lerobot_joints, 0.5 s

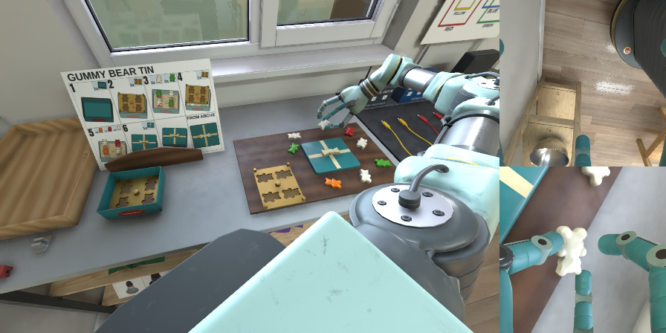R joints 62 90 -76 62 -70 84 131, 396 -641 67, 43 42 -80, 89 -33 30, 38, tips 0 -29 146, 21 12 145, -24 15 146. L joints 36 117 -33 139 -99 93 -69, 222 429 169, 0 0 -100, 30 -95 0, 142, tips 0 82 147, 71 -41 147, -71 -41 147. Torso joints 355. Base. Head -37 50. Camera 83 -48 525, 51 -39 -77, -61 -80 0
{"right_j1.pos": 62.0, "right_j2.pos": 89.9, "right_j3.pos": -75.6, "right_j4.pos": 61.7, "right_j5.pos": -70.0, "right_j6.pos": 83.8, "right_j7.pos": 131.4, "right_grip.pos": 27, "right_thumb_x.pos": 0.0, "right_thumb_y.pos": -28.9, "right_thumb_z.pos": 146.2, "right_index_x.pos": 21.5, "right_index_y.pos": 12.3, "right_index_z.pos": 144.6, "right_middle_x.pos": -23.6, "right_middle_y.pos": 14.8, "right_middle_z.pos": 145.7, "left_j1.pos": 36.1, "left_j2.pos": 116.6, "left_j3.pos": -33.1, "left_j4.pos": 139.0, "left_j5.pos": -99.1, "left_j6.pos": 93.0, "left_j7.pos": -68.7, "left_grip.pos": 100, "left_thumb_x.pos": 0.0, "left_thumb_y.pos": 82.0, "left_thumb_z.pos": 146.6, "left_index_x.pos": 71.1, "left_index_y.pos": -41.1, "left_index_z.pos": 146.5, "left_middle_x.pos": -71.1, "left_middle_y.pos": -41.1, "left_middle_z.pos": 146.5, "t1.pos": 355.1, "forward.pos": 0.0, "left.pos": 0.0, "turn_left.pos": 0.0, "pan.pos": -37.3, "tilt.pos": 50.1}

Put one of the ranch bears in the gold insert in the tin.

{"right_j1.pos": 71.7, "right_j2.pos": 85.1, "right_j3.pos": -65.3, "right_j4.pos": 70.7, "right_j5.pos": -91.5, "right_j6.pos": 99.2, "right_j7.pos": 139.6, "right_grip.pos": 16, "right_thumb_x.pos": 0.0, "right_thumb_y.pos": -24.9, "right_thumb_z.pos": 145.2, "right_index_x.pos": 21.3, "right_index_y.pos": 12.0, "right_index_z.pos": 144.5, "right_middle_x.pos": -21.6, "right_middle_y.pos": 9.9, "right_middle_z.pos": 144.7, "left_j1.pos": 36.0, "left_j2.pos": 116.5, "left_j3.pos": -33.0, "left_j4.pos": 139.0, "left_j5.pos": -99.2, "left_j6.pos": 93.0, "left_j7.pos": -68.7, "left_grip.pos": 100, "left_thumb_x.pos": 0.0, "left_thumb_y.pos": 82.0, "left_thumb_z.pos": 146.6, "left_index_x.pos": 71.1, "left_index_y.pos": -41.1, "left_index_z.pos": 146.5, "left_middle_x.pos": -71.1, "left_middle_y.pos": -41.1, "left_middle_z.pos": 146.5, "t1.pos": 355.1, "forward.pos": 0.0, "left.pos": 0.0, "turn_left.pos": 0.0, "pan.pos": -37.3, "tilt.pos": 50.1}
